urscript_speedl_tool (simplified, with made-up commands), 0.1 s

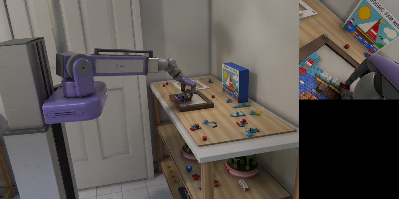R 186 529 1536, -2 100 -2, 99 2 14, 0, tips 15 39 122, 16 62 122, 7 34 79, -8 29 72, -17 31 64. Base. Camera 582, -3 33 95, 100 8 0

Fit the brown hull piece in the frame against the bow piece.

speedl(in_tool([0.009, -0.011, 0.004, 0.00, 0.00, 0.00]), a=5)
rq_move(255)
set_thumb([0.000, 0.000, 0.000])
set_index([0.000, 0.000, 0.000])
set_middle([0.000, 0.000, 0.000])
set_ring([0.000, 0.000, 0.000])
set_little([0.000, 0.000, 0.000])
set_base([0.000, 0.000, 0.00])
